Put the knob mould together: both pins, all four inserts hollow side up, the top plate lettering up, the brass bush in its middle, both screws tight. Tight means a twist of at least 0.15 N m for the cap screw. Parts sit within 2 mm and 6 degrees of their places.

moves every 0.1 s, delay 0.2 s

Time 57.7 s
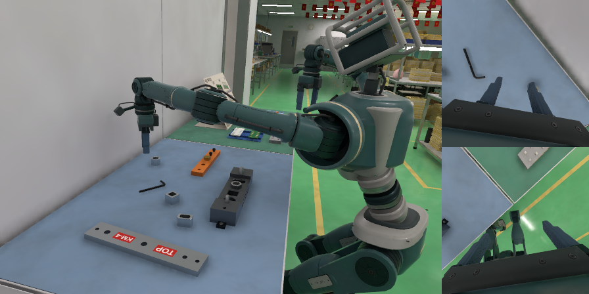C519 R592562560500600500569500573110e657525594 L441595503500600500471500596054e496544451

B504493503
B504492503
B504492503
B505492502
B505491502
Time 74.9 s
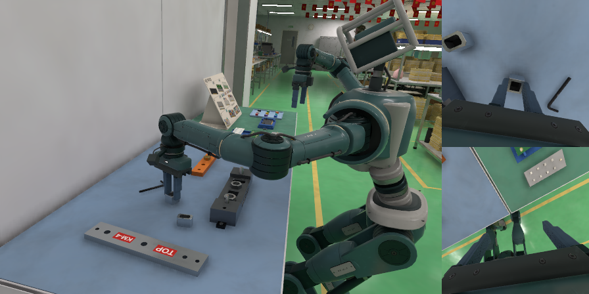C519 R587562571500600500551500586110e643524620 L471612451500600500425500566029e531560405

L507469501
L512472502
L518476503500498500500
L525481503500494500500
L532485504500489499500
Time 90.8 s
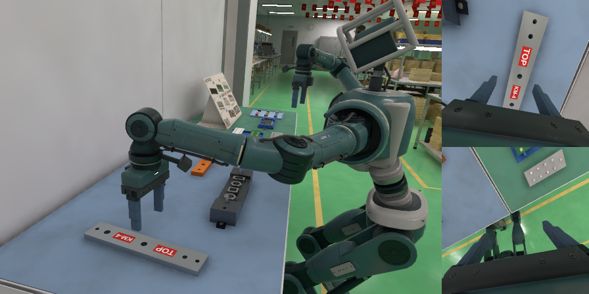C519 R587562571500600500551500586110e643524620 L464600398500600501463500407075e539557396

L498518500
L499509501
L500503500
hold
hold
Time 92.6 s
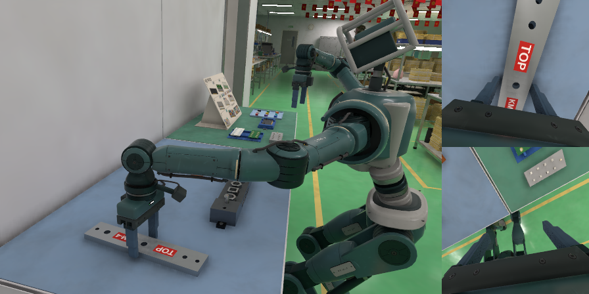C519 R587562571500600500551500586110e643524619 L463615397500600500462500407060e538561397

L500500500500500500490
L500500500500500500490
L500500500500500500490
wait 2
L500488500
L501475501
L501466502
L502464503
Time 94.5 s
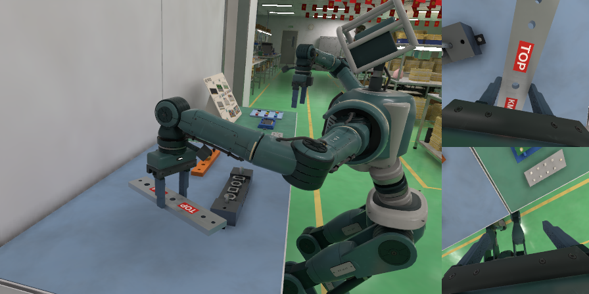C519 R587562571500600500551500586110e643524619 L479594415499600499428499431056e548557388

L539498549501530499500
L538498549500531499500
L538498550500531500500
L537498548501530500500
L530498539501526499500
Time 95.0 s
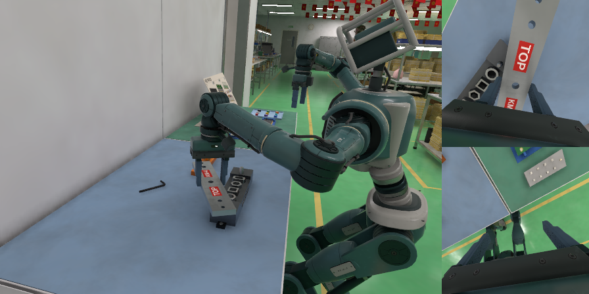C519 R587562571500600500551500586110e643524620 L502594441500600499401500483056e550556386

L522500529501521499500
L514505520501512500500e491500506
L508508512e495499503
L503506505e497500501
L500501501500500500500e498500501
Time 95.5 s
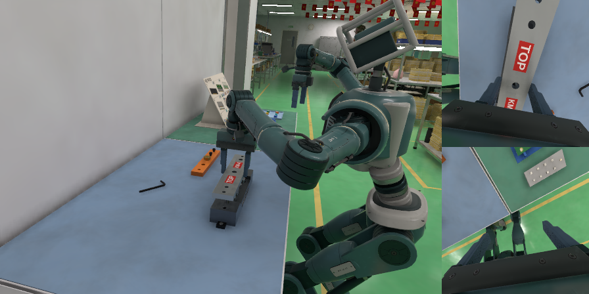C519 R587562571500600500551500586110e643524620 L517596459499600500403499526056e545557391

L500498500e499500500
Le499500500
hold
hold
hold
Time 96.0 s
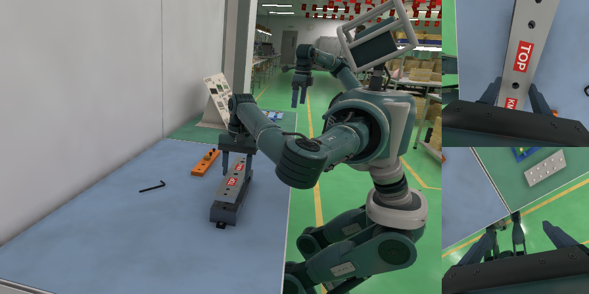C519 R587562571500600500551500586110e643524620 L518598460500600500403500526056e544558391

L500499500
L500501501
L500503500
L500503500
L500503500
L500503500
L501504500
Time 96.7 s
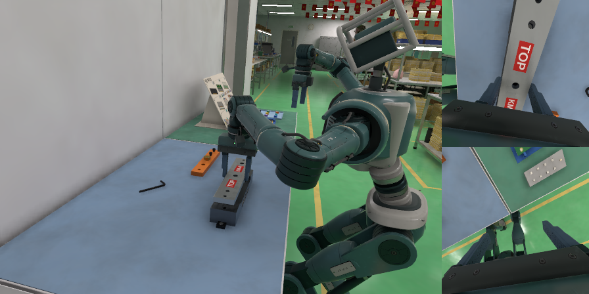C519 R587562571500600500551500586110e643524620 L518599461500600500403499526056e544558391

L501503500
L500503500
L500503500
L500503500
L500503500
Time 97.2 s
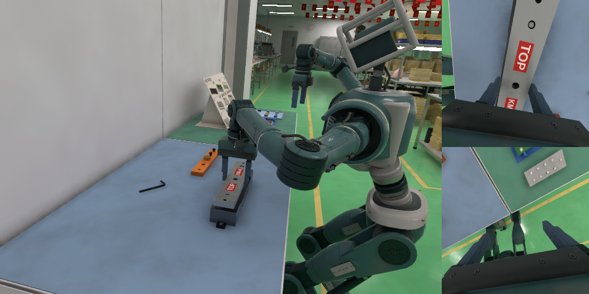C519 R587562571500600500551500586110e643524620 L518602461500600500403500526056e545558391

L500503500
L500503500
L501503500
hold
hold
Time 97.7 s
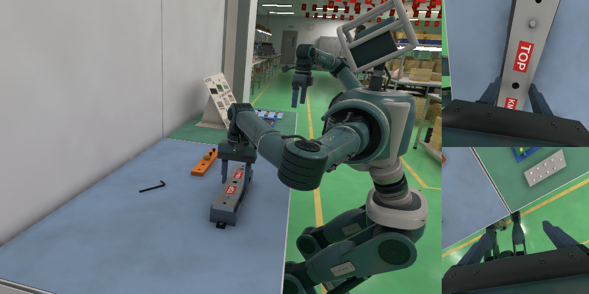C519 R587562571500600500551500586110e643524620 L518604461499600500403499526056e545558390

L500498500500500500500
hold
hold
hold
L500500500500500500513
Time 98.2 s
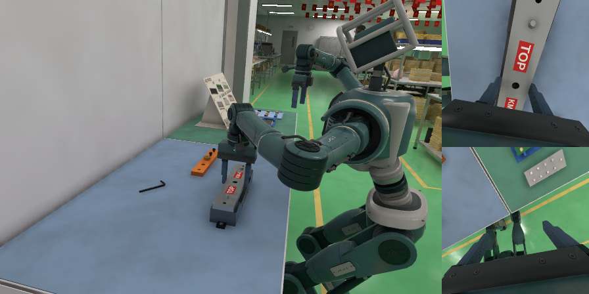C519 R587562571500600500551500586110e643524620 L518604461499600500403499526056e545558390

hold
hold
hold
hold
L500492501
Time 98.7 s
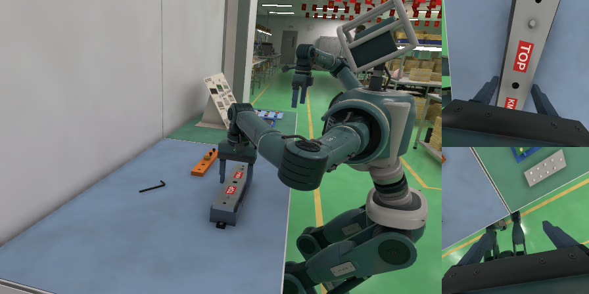C519 R587562571500600500551500586110e643524620 L518604461499600500403499526069e545558390

L500481502500500499500
L497479509500503499500
L493483518500508500494
L488489531500517500500
L484496543499526500491
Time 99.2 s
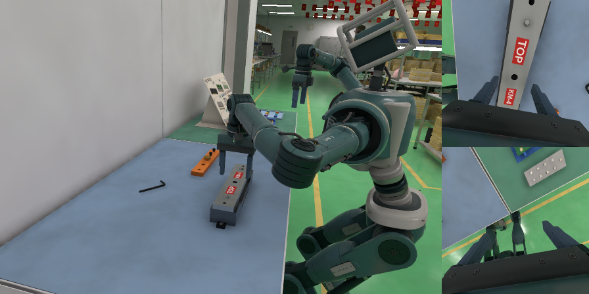C519 R587562571500600500551500586110e643524620 L517597463500600500404500529069e542558393

L480500552500531500500
L478501557500532500496e465504554
L477501559500533500500e470494555
L477500559500533500496e476489555
L476500559500533500500
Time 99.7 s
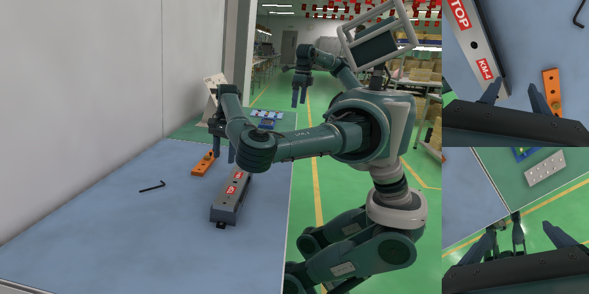C519 R587562571500600500551500586110e643524620 L508595490501600500432501574055e525561416

L477500559501533501497
L481501549501531501500
L485502536500529501500
L488510527500520501500
L490519522
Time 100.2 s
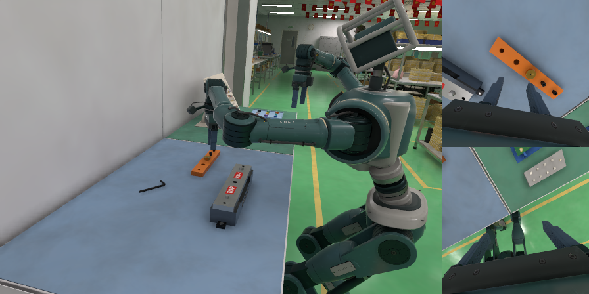C519 R587562571500600500551500586110e643524620 L498595521501600499488501599048e516557448

L494523514501501500500
L497522505
L499514501
L500506500
L500501500
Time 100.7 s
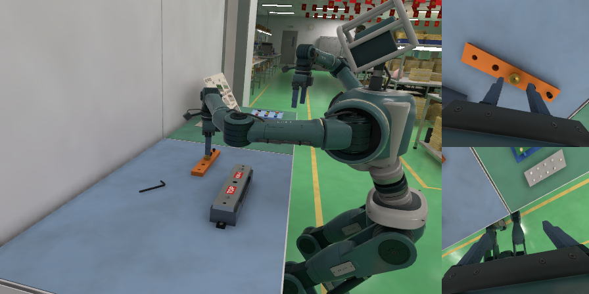C519 R587562571500600500551500586110e643524620 L495605529501600500500500600048e517561458

hold
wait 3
L499505499
L499510498
L499511498
L499508498499500500460
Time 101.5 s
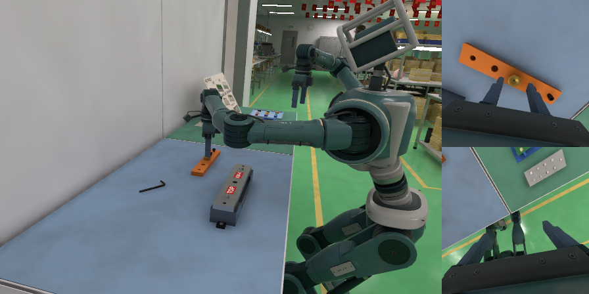C519 R587562571500600500551500586110e643524620 L495607529500600500500500600048e517562457

L499505499499500500460
L500502500500500500460
L500501500500500500465
hold
hold
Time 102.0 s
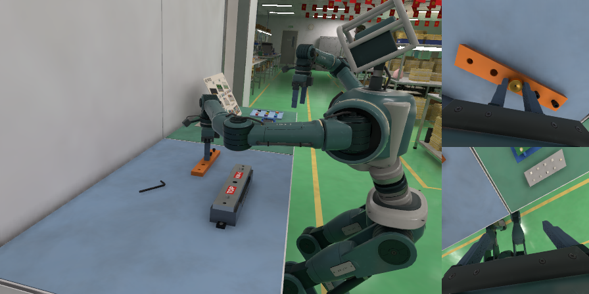C519 R587562571500600500551500586110e643524620 L494611528500600500500500600028e517563457

L500488500
L501476499
L502471497
L503471493
L505474487
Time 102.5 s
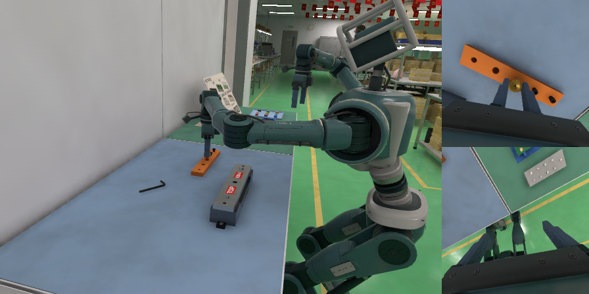C519 R587562571500600500551500586110e643524620 L494605528500600499500501600027e517561457

L508478481
L510484475500500500500e502488471
L512489469e503488466
L516495460e506495458
L519499452
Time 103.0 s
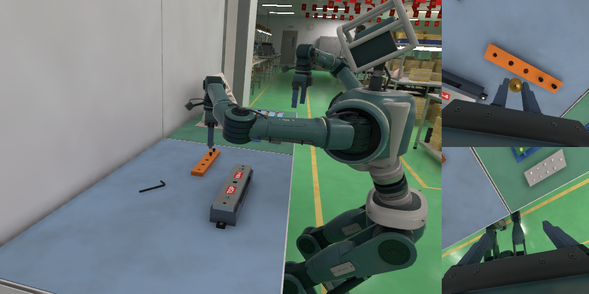C519 R587562571500600500551500586110e643524619 L498592517499600500500500600027e517554444

L521500447500500499500
L522500445
L522500444
L522501445
L521500448500500499500
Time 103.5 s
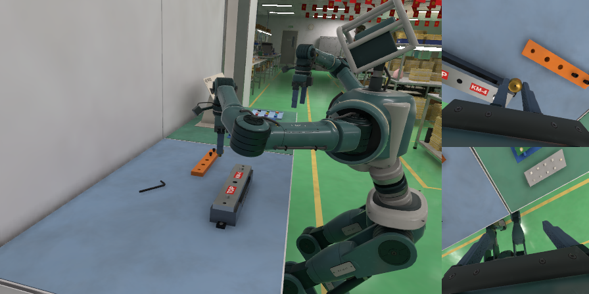C519 R587562571500600500551500586110e643524620 L507591492499600500500500600027e522555421

L519500452
L515502461
L511505471
L507511483
L503514492
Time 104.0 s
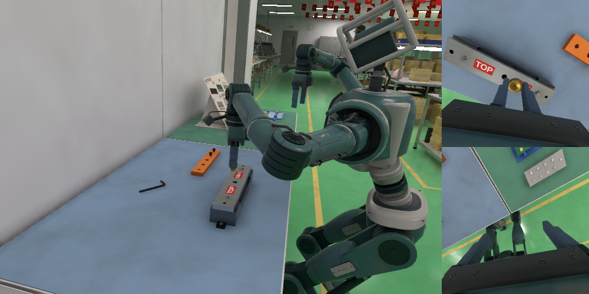C519 R587562571500600500551500586110e643524620 L516592465499600500500500600027e539556395

L500510497
L500504500
hold
hold
hold
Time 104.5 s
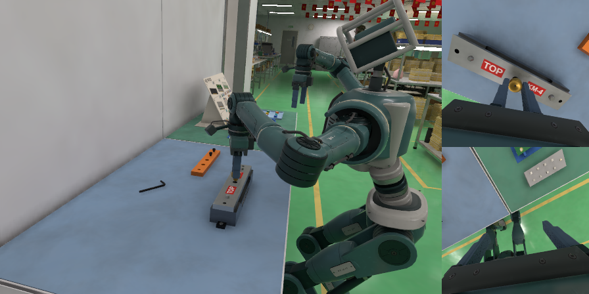C519 R587562571500600500551500586110e643524620 L518597460500600500500500600027e544557391

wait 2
L499500500
L499501499
L499502499
L500504499
L500505500
L500505500
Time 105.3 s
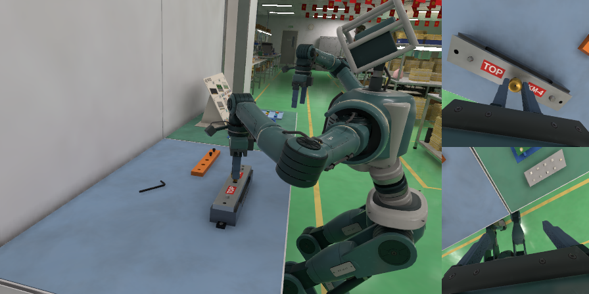C519 R587562571500600500551500586110e643524619 L518597460500600500500500600027e544557391

L500506500
L500506500
L500505500
L500505500
L500504500
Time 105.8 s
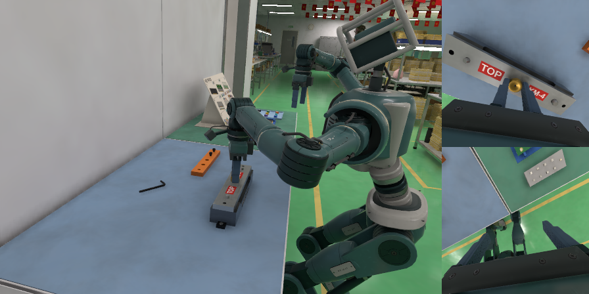C519 R587562571500600500551500586110e643524619 L518601460500600500500500600027e545557391

hold
hold
L500500500
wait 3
L500500500500500500513
hold
hold
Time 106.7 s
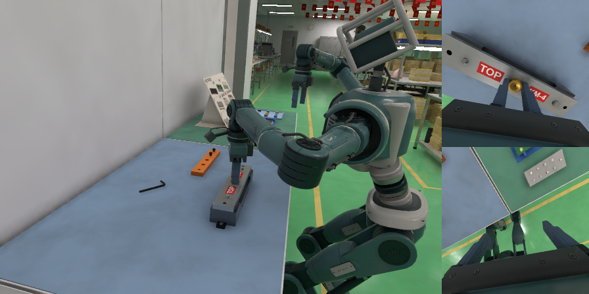C519 R587562571500600500551500586110e643524619 L518602460500600500500500600027e545557390

hold
L500496501
L499485502
L498480507500496500500
L495486519500487500500
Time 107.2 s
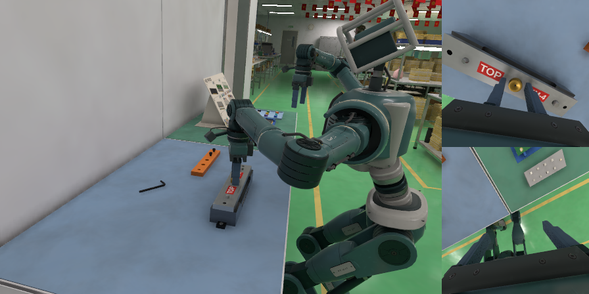C519 R587562571500600500551500586110e643524619 L518601460500600500500500600040e545557391

L490495532500478500497
L486499545500470500500
L484500554500464501500
Re500500500 L483500557500462501500e465497551
L482500557501462501500
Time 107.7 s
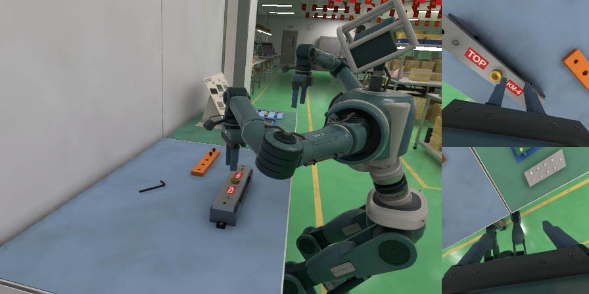C519 R587562571500600500551500586110e643524619 L514595474500600500469500595037e533557403

L482500557501461501500
L483500558501461501497
L482500558501462501500
L482500557501462501500
L482501556500462501500
